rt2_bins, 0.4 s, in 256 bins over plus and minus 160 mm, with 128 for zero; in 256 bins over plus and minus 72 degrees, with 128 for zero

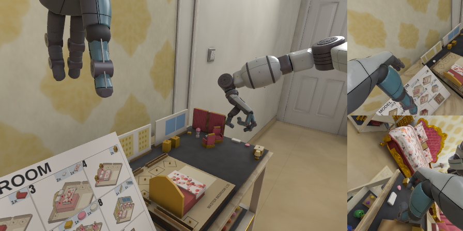R 655 -331 878, -13 46 -88, -97 -22 3, 29, tips 25 24 134, 24 93 136, 8 54 92. L 463 452 1229, 0 0 -100, -100 0 0, 119, tips 22 14 152, 30 -130 154, 6 -130 154. Base. Camera 130 564 1287, 70 -63 -34, -65 -76 5

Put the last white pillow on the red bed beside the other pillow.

0 128 128 103 128 128 128 188 127 127 128 128 128 128 128 128 128 128 128 128 128 128 128 0 128 128 128 128 128 128 128 128 128 128 128 128
